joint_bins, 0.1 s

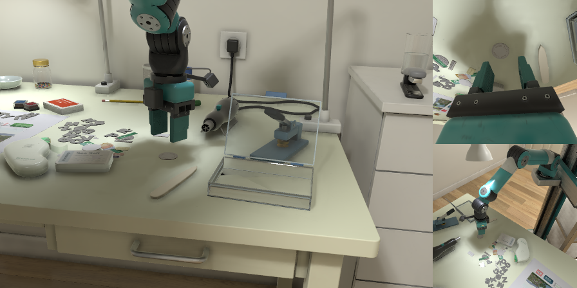R joints -35 67 70 0 44 26, 698 232 799, -1 0 -100, 17 -99 0, 48. Torso joints 685. Camera 281 -455 1076, 58 74 -35, 79 -61 3

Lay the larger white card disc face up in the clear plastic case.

128 132 124 128 127 128 130 128
